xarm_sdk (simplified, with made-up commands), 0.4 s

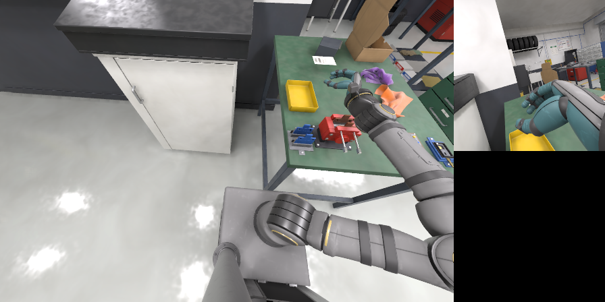R 517 -152 224, 72 58 -38, 69 -67 27, 19, tips 12 24 105, 20 56 105, 5 54 105. Base. Camera 4 164 563, 48 5 -87, 10 -100 0
arm.set_servo_cartesian([517.2, -151.9, 223.6, 144.5, -61.8, 78.1])
arm.set_gripper_position(196)
arm.move_thumb(12.5, 23.8, 104.6)
arm.move_index(19.9, 55.8, 105.1)
arm.move_middle(5.3, 54.3, 105.0)
base.move(0.0, 0.0, 0.0)

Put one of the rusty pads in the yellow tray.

arm.set_servo_cartesian([495.6, -252.2, 185.4, 155.2, -41.8, 90.2])
arm.set_gripper_position(0)
arm.move_thumb(13.9, 37.0, 100.1)
arm.move_index(19.0, 48.5, 103.7)
arm.move_middle(4.9, 47.8, 102.9)
base.move(0.0, -0.1, 0.0)
